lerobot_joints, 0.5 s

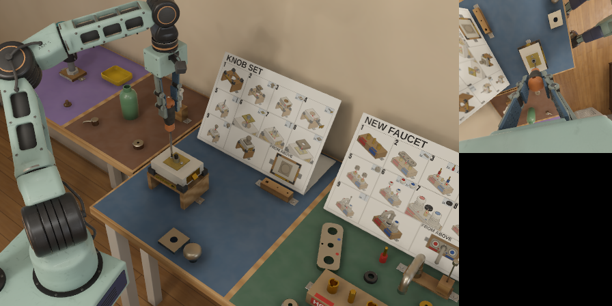R joints -53 61 -101 92 -120 -99 64, 508 13 1102, -1 1 -100, -95 31 1, 31. Torso joints 358. Base. Camera -475 -615 1963, 68 31 -66, 42 -91 1
{"j1.pos": -53.0, "j2.pos": 60.9, "j3.pos": -100.7, "j4.pos": 92.0, "j5.pos": -119.9, "j6.pos": -99.2, "j7.pos": 64.2, "grip.pos": 22, "t1.pos": 357.9, "forward.pos": 0.0, "left.pos": 0.0, "turn_left.pos": 0.0}

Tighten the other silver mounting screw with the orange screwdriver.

{"j1.pos": -53.4, "j2.pos": 62.8, "j3.pos": -101.9, "j4.pos": 92.5, "j5.pos": -118.3, "j6.pos": -100.2, "j7.pos": 111.8, "grip.pos": 0, "t1.pos": 358.4, "forward.pos": 0.0, "left.pos": 0.0, "turn_left.pos": 0.0}
